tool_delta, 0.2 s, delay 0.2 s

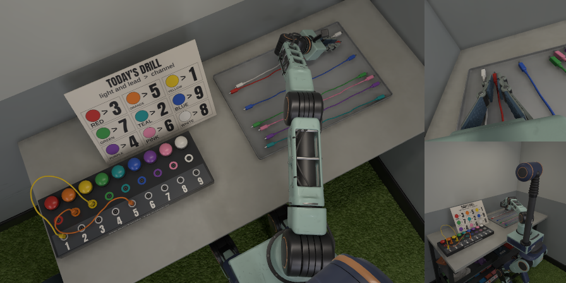R 458 1153 828, 77 50 40, 46 0 -89, 11. Base. Camera 1178, -1 94 35, 100 1 0

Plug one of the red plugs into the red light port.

R512503480500497501489 B500500500
